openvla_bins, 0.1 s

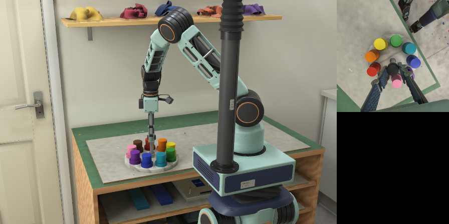R -73 103 1646, 0 95 32, 4 32 -95, 36. Base. Camera 1607, 0 -95 -32

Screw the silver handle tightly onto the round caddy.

128 128 128 128 145 134 44 128 128 128
